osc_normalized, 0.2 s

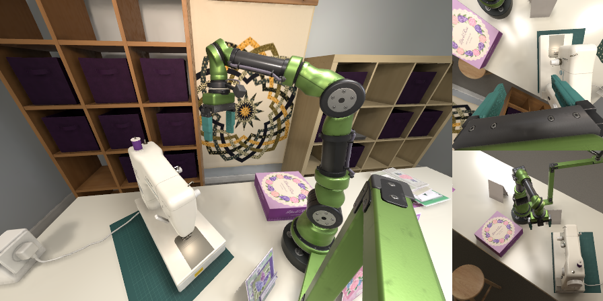R 335 72 395, -4 5 -100, 5 100 5, 94. Camera 36 428 575, 54 -70 -47, -79 -61 0

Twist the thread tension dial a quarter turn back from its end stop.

[-0.017, -0.010, -0.086, 0.127, 0.114, -0.133, -0.15]
